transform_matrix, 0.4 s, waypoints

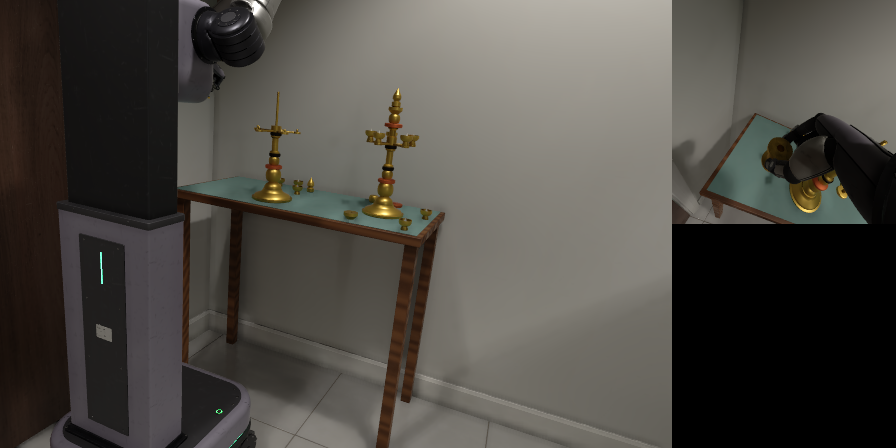R 385 170 1092, 8 43 -90, 98 -18 0, 8, tips 13 25 104, 14 52 105, 5 38 53, -8 36 47. Base. Camera -823 -776 1089, 90 35 -25, 38 -92 10
matrix: 0.165 0.983 0.083 0.385 0.883 -0.184 0.431 0.170 0.439 0.002 -0.899 1.092; gripper: 0.008; thumb: 0.013 0.025 0.104; index: 0.014 0.052 0.105; middle: 0.005 0.038 0.053; ring: -0.008 0.036 0.047
base: 0.000 0.000 0.000

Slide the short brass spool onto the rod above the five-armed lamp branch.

matrix: 0.082 0.996 0.043 0.354 0.895 -0.093 0.436 0.189 0.438 0.003 -0.899 1.169; gripper: 0.000; thumb: 0.015 0.041 0.099; index: 0.016 0.036 0.099
